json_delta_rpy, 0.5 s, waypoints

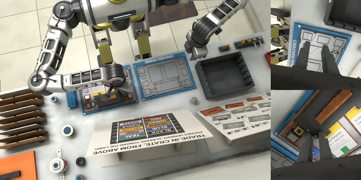R 361 -83 25, 0 0 -100, -54 -84 0, 14. L 310 255 111, 0 0 -100, 100 -1 0, 25. Base. Camera 668 -67 989, -29 5 -96, 25 97 -2

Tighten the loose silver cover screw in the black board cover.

{"right": {"position": {"x": 0.1, "y": -0.1, "z": 0.0}, "rotation": {"roll": 0.0, "pitch": 0.0, "yaw": 48.5}}, "left": {"rotation": {"roll": 0.2, "pitch": -0.2, "yaw": 0.0}}, "base": {"forward": -0.5, "left": -0.1, "turn_left": 0.0}}
